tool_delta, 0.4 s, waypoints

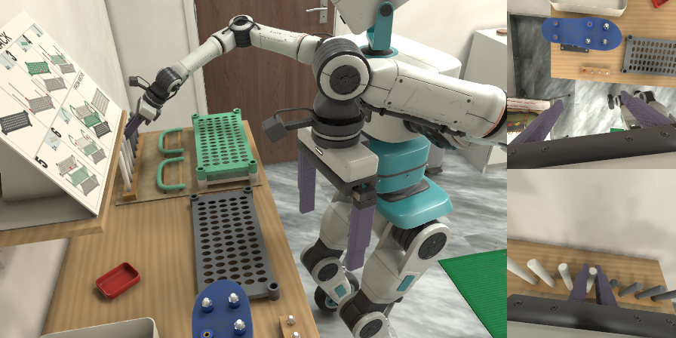R -466 654 1178, -70 71 -12, -17 0 99, 15. L 94 441 476, 0 100 0, -39 0 92, 128. Base. Camera 786, -3 56 83, 100 5 0

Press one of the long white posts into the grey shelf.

R521499477500500500486 L500500500 B500500500
